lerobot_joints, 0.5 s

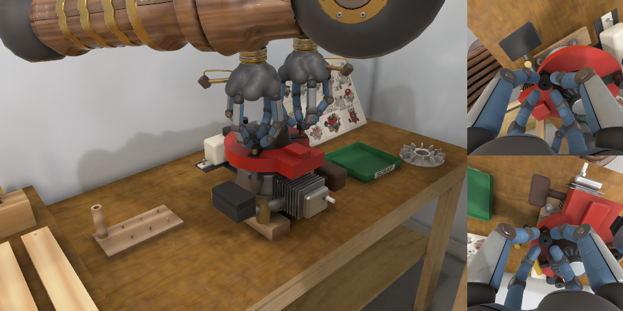R joints 39 88 -99 117 84 -83 9, 583 -94 993, 0 0 -100, 35 94 0, 35, tips 0 -27 179, 27 0 179, 0 27 179, -27 0 179. L joints 37 84 -97 120 81 -87 -72, 556 68 993, 0 0 -100, 91 41 0, 34, tips 0 27 179, 27 0 179, 0 -27 178, -27 0 179. Torso joints 376. Base. Camera -173 508 1373, 79 -41 -45, -48 -88 -4
{"right_j1.pos": 38.5, "right_j2.pos": 88.1, "right_j3.pos": -98.8, "right_j4.pos": 116.7, "right_j5.pos": 84.0, "right_j6.pos": -82.8, "right_j7.pos": 9.1, "right_grip.pos": 18, "right_thumb_x.pos": 0.0, "right_thumb_y.pos": -27.2, "right_thumb_z.pos": 179.0, "right_index_x.pos": 27.0, "right_index_y.pos": -0.1, "right_index_z.pos": 178.6, "right_middle_x.pos": 0.0, "right_middle_y.pos": 27.1, "right_middle_z.pos": 178.9, "right_ring_x.pos": -26.6, "right_ring_y.pos": -0.2, "right_ring_z.pos": 178.7, "left_j1.pos": 36.7, "left_j2.pos": 84.4, "left_j3.pos": -96.6, "left_j4.pos": 119.6, "left_j5.pos": 81.4, "left_j6.pos": -86.9, "left_j7.pos": -72.1, "left_grip.pos": 18, "left_thumb_x.pos": 0.0, "left_thumb_y.pos": 26.9, "left_thumb_z.pos": 178.7, "left_index_x.pos": 27.2, "left_index_y.pos": 0.1, "left_index_z.pos": 178.8, "left_middle_x.pos": 0.4, "left_middle_y.pos": -27.0, "left_middle_z.pos": 178.4, "left_ring_x.pos": -26.9, "left_ring_y.pos": 0.3, "left_ring_z.pos": 179.1, "t1.pos": 376.3, "forward.pos": 0.0, "left.pos": 0.0, "turn_left.pos": 0.0}

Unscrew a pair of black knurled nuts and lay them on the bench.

{"right_j1.pos": 38.7, "right_j2.pos": 85.4, "right_j3.pos": -98.3, "right_j4.pos": 116.3, "right_j5.pos": 82.0, "right_j6.pos": -84.5, "right_j7.pos": 61.3, "right_grip.pos": 18, "right_thumb_x.pos": 0.0, "right_thumb_y.pos": -27.4, "right_thumb_z.pos": 179.2, "right_index_x.pos": 27.3, "right_index_y.pos": -0.2, "right_index_z.pos": 178.5, "right_middle_x.pos": 0.1, "right_middle_y.pos": 27.5, "right_middle_z.pos": 179.0, "right_ring_x.pos": -26.8, "right_ring_y.pos": -0.2, "right_ring_z.pos": 178.8, "left_j1.pos": 36.2, "left_j2.pos": 86.2, "left_j3.pos": -99.2, "left_j4.pos": 119.1, "left_j5.pos": 82.0, "left_j6.pos": -83.7, "left_j7.pos": -124.5, "left_grip.pos": 18, "left_thumb_x.pos": 0.0, "left_thumb_y.pos": 27.1, "left_thumb_z.pos": 178.8, "left_index_x.pos": 26.8, "left_index_y.pos": 0.3, "left_index_z.pos": 179.0, "left_middle_x.pos": 0.5, "left_middle_y.pos": -27.2, "left_middle_z.pos": 178.4, "left_ring_x.pos": -26.4, "left_ring_y.pos": 0.6, "left_ring_z.pos": 178.4, "t1.pos": 381.0, "forward.pos": 0.2, "left.pos": -0.1, "turn_left.pos": 0.0}
